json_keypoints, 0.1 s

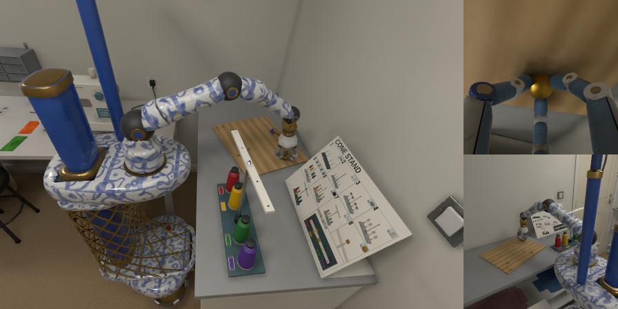R 696 142 877, 18 5 -98, 96 20 19, 26, tips 0 -20 146, 19 11 146, -18 10 146. Base. Camera 274 -671 1603, 13 74 -66, 99 -10 9
{"arm": {"points": [674.5, 135.3, 994.9, 674.1, 136.9, 872.7, 718.5, 146.2, 881.4], "thumb": [0.0, -20.5, 146.2], "index": [18.8, 11.0, 146.3], "middle": [-18.1, 10.5, 146.2]}, "base": [0.0, 0.0, 0.000]}

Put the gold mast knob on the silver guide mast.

{"arm": {"points": [674.3, 135.3, 995.1, 681.1, 138.4, 874.3, 711.4, 144.7, 880.3], "thumb": [0.0, -16.1, 144.6], "index": [14.8, 7.1, 144.3], "middle": [-14.1, 8.1, 144.7]}}
